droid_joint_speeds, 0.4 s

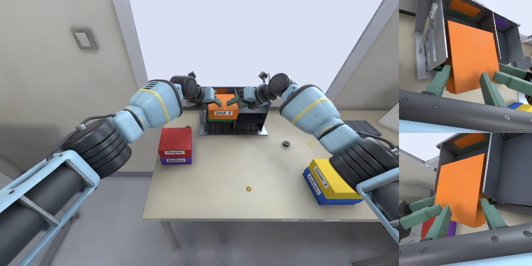R joints 87 21 -51 49 84 -58 0, 739 -154 198, 46 59 -66, 34 -81 -49, 56. L joints 95 -4 -68 33 77 -46 18, 738 -58 197, 50 -53 -68, -32 -85 43, 56. Torso joints 469. Base. Head 0 44. Camera 154 0 592, 72 0 -69, 0 -100 0

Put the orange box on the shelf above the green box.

[0.00, 0.01, -0.01, 0.01, -0.01, 0.00, 0.01, 0.50, -0.01, 0.02, -0.01, 0.02, -0.02, 0.00, 0.03, 0.50, 0.000, 0.000, 0.000, 0.000, 0.00, 0.00]
